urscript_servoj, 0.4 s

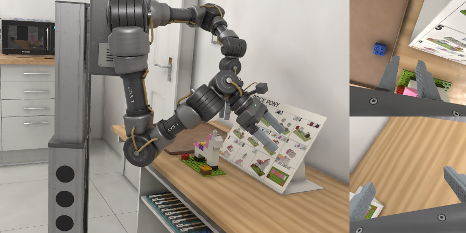R joints 6 -2 22 135 -42 -88 50, 502 -345 252, 75 -22 -63, -42 -89 -19, 110. L joints 94 30 -120 109 -63 -4 14, 473 234 168, -1 0 -100, 46 -89 -1, 27. Torso joints 846. Base. Camera 112 -1443 566, 9 97 -24, 99 -7 7
servoj([0.1009, -0.0392, 0.3803, 2.3597, -0.7402, -1.5419, 0.8748]) # right
rq_move(0) # right
servoj([1.6454, 0.5314, -2.0866, 1.8967, -1.1015, -0.0785, 0.2359]) # left
rq_move(192) # left
set_torso([0.846])
set_base([0.000, 0.000, 0.0000])

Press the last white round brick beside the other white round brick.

servoj([0.1007, -0.0366, 0.3798, 2.3580, -0.7445, -1.5404, 0.8821]) # right
servoj([1.5932, 0.6729, -2.1562, 1.7042, -1.0065, -0.0530, -0.0491]) # left
set_base([0.000, 0.000, -0.0001])
